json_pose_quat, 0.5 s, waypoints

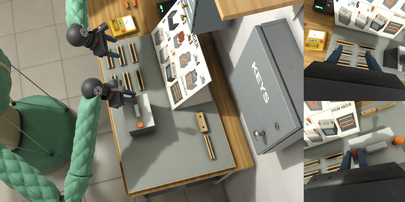R 727 -158 150, 70 2 -71, 3 -100 1, 20. L 673 65 191, 63 8 -78, 12 -99 0, 69. Camera 796 -669 1499, 1 34 -94, 99 -11 -3
{"right": {"position": [0.727, -0.158, 0.150], "rotation": [0.003, -0.926, -0.017, -0.378], "gripper": 0.020}, "left": {"position": [0.673, 0.065, 0.191], "rotation": [0.021, -0.940, -0.059, -0.334], "gripper": 0.069}}

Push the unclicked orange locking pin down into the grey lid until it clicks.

{"right": {"position": [0.727, -0.158, 0.154], "rotation": [0.005, -0.927, -0.017, -0.374], "gripper": 0.000}, "left": {"position": [0.674, 0.065, 0.190], "rotation": [0.020, -0.941, -0.059, -0.334]}}
